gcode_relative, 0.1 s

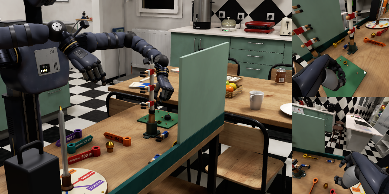R 560 -130 293, 7 40 -91, 98 -17 0, 17, tips 15 24 124, 15 70 125, 7 44 74, -10 40 66, -21 39 60. L 499 321 78, -15 -36 -92, -92 40 -1, 11, tips 15 -28 124, 16 -64 125, 6 -43 70, -10 -40 62, -21 -39 56. Base. Camera 1373 -966 600, -56 77 -30, 81 59 0

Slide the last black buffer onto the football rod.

T1 G91 G1 X0.0 Y0.0 Z0.0 A0.0 B0.0 C0.0 S17.2
T2 G91 G1 X4.4 Y-9.6 Z22.0 A0.0 B0.0 C0.0 S0.0
T2 M100 (middle) 0.0 0.0 -1.1
T2 M100 (ring) 0.1 0.1 -1.7
T2 M100 (little) -0.6 -0.1 -1.6
